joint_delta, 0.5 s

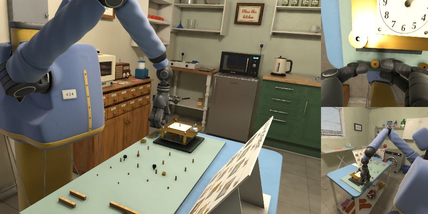R joints 130 -4 -109 117 -53 26 -64, 487 225 42, 0 0 -100, 12 -99 0, 25, tips 0 -25 158, 15 23 160, -15 23 160. Torso joints 455. Base. Camera 1141 -782 472, -53 81 -26, 82 57 8

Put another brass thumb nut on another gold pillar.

R481489489498502485501500t500500500i500500500m500500500 B500500500
